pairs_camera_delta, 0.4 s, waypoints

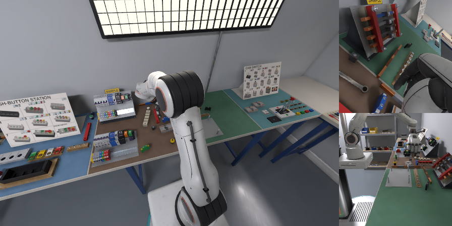R -29 8 902, 0 71 71, 92 -27 27, 39, tips 21 25 177, 22 108 178, 9 61 105, -14 57 94, -30 55 84. Base. Head -19 45. Camera 1587, 0 -71 -71

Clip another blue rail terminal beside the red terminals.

position x=+1 y=+37 z=+48 rotation rx=+0.1 ry=+0.0 rz=+0.0 grip=-1 thumb thumb_x=+0 thumb_y=+0 thumb_z=+0 index index_x=+0 index_y=+0 index_z=+0 middle middle_x=+0 middle_y=+0 middle_z=+0 ring ring_x=+0 ring_y=+1 ring_z=-1 little little_x=+0 little_y=+0 little_z=+0 | base forward=+0 left=+0 turn_left=+0.0 | head pan=+0.1 tilt=+0.0
